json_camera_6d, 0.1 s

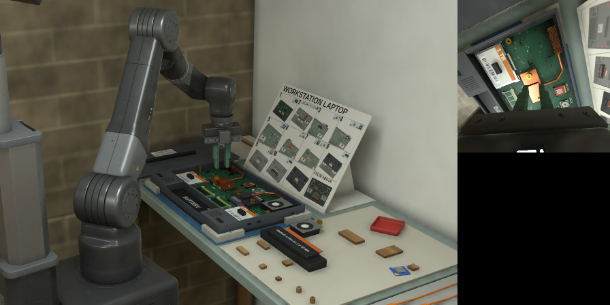R -21 33 2098, 0 94 34, 97 -8 23, 20. Base. Camera 827, 1 -94 -34
{"arm": {"position": [-0.021, 0.033, 2.098], "rotation": [-0.243, -0.327, 0.913, 0.970, -0.078, 0.230], "gripper": 0.020}, "base": [0.000, 0.000, 0.000]}

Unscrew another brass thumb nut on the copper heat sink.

{"arm": {"position": [-0.033, 0.033, 2.110], "rotation": [-0.149, -0.339, 0.929, 0.989, -0.047, 0.141], "gripper": 0.020}, "base": [0.000, 0.000, 0.000]}
